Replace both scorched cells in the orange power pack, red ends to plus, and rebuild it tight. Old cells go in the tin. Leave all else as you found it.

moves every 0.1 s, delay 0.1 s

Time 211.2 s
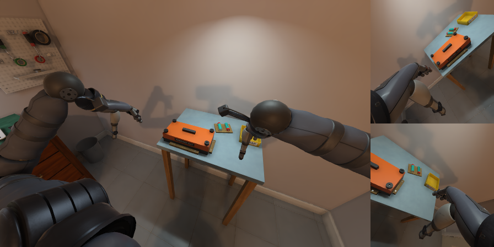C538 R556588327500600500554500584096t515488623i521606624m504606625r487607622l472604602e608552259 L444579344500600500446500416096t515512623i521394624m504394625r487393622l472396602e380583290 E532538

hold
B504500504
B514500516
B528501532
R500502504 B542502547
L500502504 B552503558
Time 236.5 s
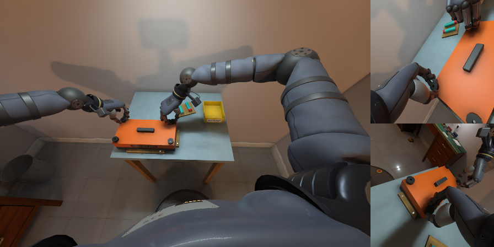C555 R485621338507600503412507453016t515531624i524563626m506560623r490543556l478542551e573551328 L425621341497600493459492409016t513470624i525439626m506439625r490457555l478458551e372540264 E486555

R501500499501461500500 L500500500500460501500
R501500499500456500500 L500500500500455501500
R501500500500451500500e461502504 L500500500500450501500t508473490i496515494
R501500500501445500500 L500500500500445501500
R502500500501442500500 L500500500500442501500
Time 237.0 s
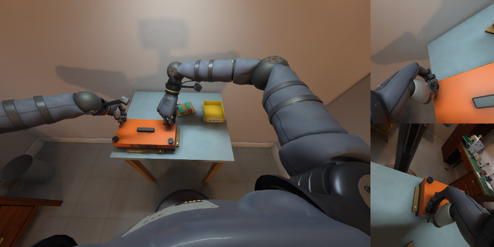C555 R485622338501600507473507404016t515531624i524563626m506561623r490543556l478542551e556555331 L425622341504600493538492408016t514470624i524438626m506439625r490457555l478458551e376545272 E486555

R502500500501442499500e460497498 L500500500499441501500e530507537
R501500501501442499500 L500500500499441501500
R501500501500445500500e472491497 L500499500499444501500e529508530
R501500501500464500500 L500499500499463501500
R501500501501486500500
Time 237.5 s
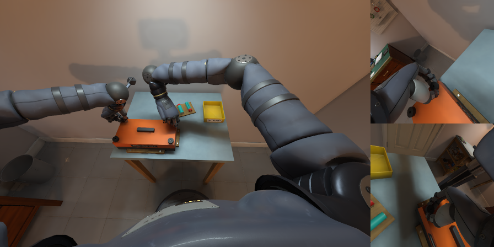C555 R485622338494600505569508428016t515531624i524563626m506561623r490543556l478542551e540553330 L425622341509600500598491485017t515470624i524438626m506439625r490457555l478458551e389549286 E486555

L500500501499497501500
hold
R500500501
hold
R500500500500500500500
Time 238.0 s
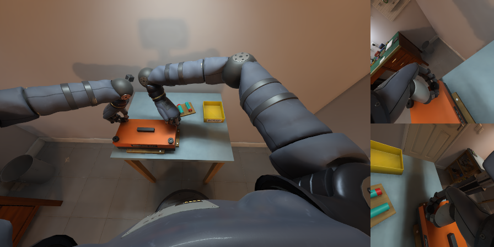C555 R485622338494600505573508432016t515531624i524563626m506561623r490543556l478542551e539552330 L425622341508600500599492491017t516470624i524438626m506439625r490457555l478458551e390549287 E486555

Rt502514496i499489497m500497499 Lt503484495i498509497m500505498
R501499501500501500500t500501500i500499500m500499500 L500499500500501500500t500499500i500501500m500501500
R501499501500506500500t500499500i500501500m500501500 L500499500500506500500t500501500i500499500m500499500
R500500500500514500500t500498500i499503500m500503500 L500499501500514500500t500502500i500498500m500498500
R500500500500526500500t501497500i499504500m500504500 L501500501500526500500t500503500i500496500m500496500
R501500500500543501500t501493499i499508499m500508500r500499502l500499501e521504503 L501500501500542500500t500506500i500493500m500493500r500501502l500501501e482491481
R501500500500554501500t501493500i500506499m500507501l500498504 L501500500500554500500i499493500m500492500r500502504l500501504
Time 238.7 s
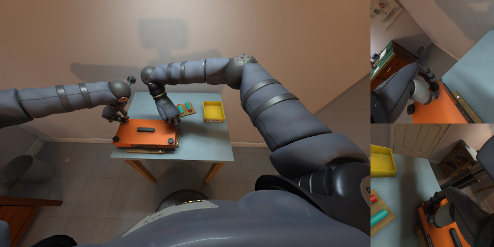C555 R486621338496600507549508413024t514527624i523567627m506565623r490543556l478542551e545554331 L425622341507600497592492462025t515474625i524434626m506435625r490457556l478458551e385547282 E486555

R500500499500558500500t500496500m501504501r500498506l501497504e539503502 L501499500500559500500t500503499r500503505l500501503
R500500499500558500500m501501501r500499504l501499505 L501499499500558500500m501498500r500501506l501501505
R500499500500556500500i501500500e545498498 L501499500500556500500i500500499e479495469
R500500500500552501500i500499500r500500502l500500503 L501500500500552499500r500499503l500500503e486490476
R500500500500544501500t500501500i500499500m500501501 L500499501501544499500r500500502l500500502
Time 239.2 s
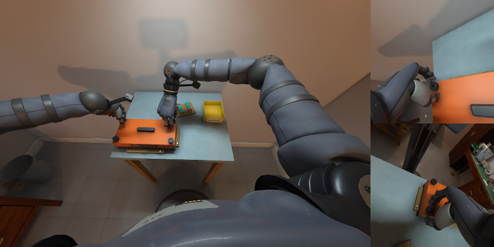C555 R486621338505600507449508414035t515522624i524572626m507571625r490541562l478540557e566554330 L425621341500600491512491401035t515478624i523429625m507429625r490459563l478460557e373543266 E486555

R500500500500538501500r500500502l500500502e528491495 L500500500501537499500r500500502e495498490
R499499500500535501500r500500502 L500500500500535499500
R499499500500534501500r500500502l501500501e518482495 L499500500500534500500r500501501l501500501e499498498
R500500500500533500500r500500502 L500499500500533500500
R501500500500532500500e507473496 L501499500500533500500e502508505
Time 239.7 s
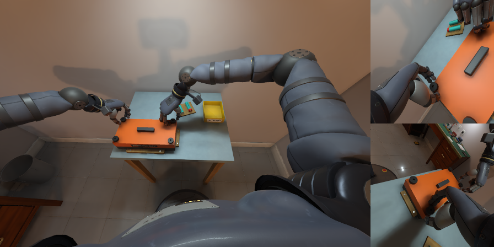C555 R486621338507600503406508467034t515522624i524571626m507572626r490540565l478539559e577546327 L425621341495600493447492416035t515478624i524429625m507429625r490460566l479460559e371543264 E486555

R500500500500532500500 L501500500500533500500
R500499500500531500500 L500500500501531499500l500501500
R500500500500529500500e496476497 L500501499500529499500
R500500499500528500500e497492499 L500500499500528500500
R500500500499529500500 L500500499500529501500
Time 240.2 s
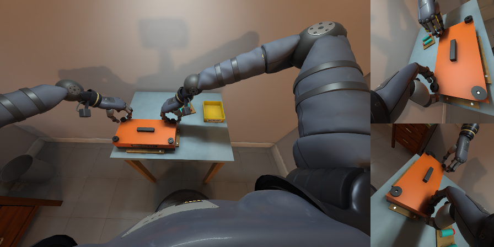C555 R486621338508600499403508523034t515522624i524571626m507572626r490540566l479539559e576534326 L425621342493600496409492458035t515478624i524429625m507429625r490460566l479461559e374550268 E486555

R501500501500532500500 L500500500500532500500
R500500501500536500500e499505502 L501501500500536500500e515506522
R499500501500539500500 L500501500500539500500
R499499501500547500500 L499499500501546500500
R500500501500555500500 L500500499500554500500
